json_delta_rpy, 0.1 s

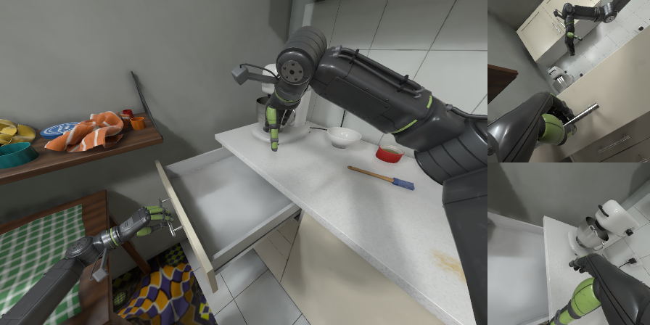R 535 -78 1110, 0 0 -100, 100 0 0, 96, tips 15 -12 123, 21 106 124, 4 106 125, -13 107 122, -28 104 102. L 469 277 804, 49 -64 -59, -37 47 -80, 4, tips 15 -40 124, 22 -58 126, 4 -59 125, -12 -61 122, -27 -54 108. Base. Head 0 35. Camera 111 2 1318, 82 0 -58, 0 -100 0

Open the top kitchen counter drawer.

{"left": {"position": {"x": -2.2, "y": 1.7, "z": 0.0}, "grip": 0.00}}
